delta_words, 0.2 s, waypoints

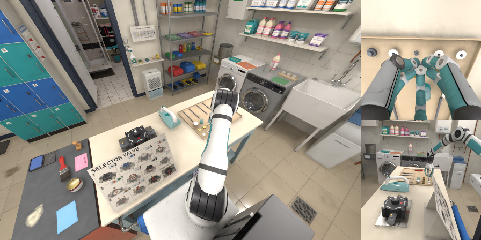R 282 784 738, 0 100 -1, -94 0 33, 18, tips 0 -16 146, 16 -5 147, 10 14 146, -11 14 146, -16 -5 146. Base. Head -33 44. Camera 856, 0 70 71, 100 0 0

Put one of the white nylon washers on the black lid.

R left 130 up 60 near 10 tipaway 0 close 15t500510494i485506491m491488492r511488491l515502492 B500500500
